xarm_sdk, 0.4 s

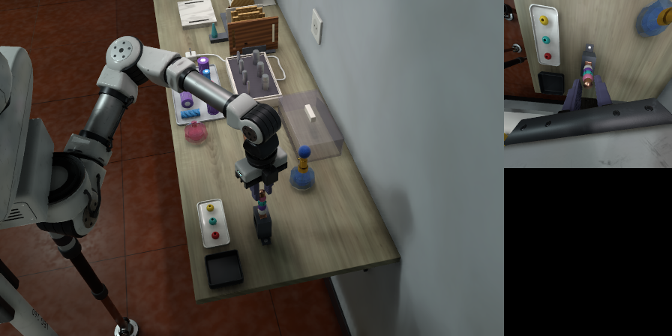R 662 16 160, 0 0 -100, 94 35 0, 25. Camera 521 -637 1020, 12 64 -76, 98 -21 -3
arm.set_servo_cartesian([662.2, 16.1, 160.2, 179.8, -0.2, 110.6])
arm.set_gripper_position(190)

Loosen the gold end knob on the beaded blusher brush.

arm.set_servo_cartesian([662.0, 15.9, 160.2, 179.8, -0.2, 98.9])
arm.set_gripper_position(234)
